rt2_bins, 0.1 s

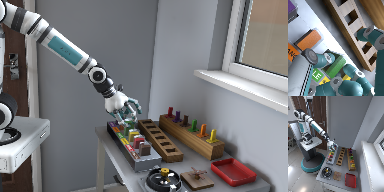R 521 179 111, 52 21 -83, 44 -90 4, 25, tips 0 -17 146, 63 -21 147, 13 18 148, -13 18 147, 20 7 93. Base. Camera 627 -880 559, -5 95 -30, 99 7 8

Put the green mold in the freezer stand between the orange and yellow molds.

0 128 128 123 128 128 128 239 128 128 128 128 128 128 128 128 128 128 128 128 128 128 128 128 128 128
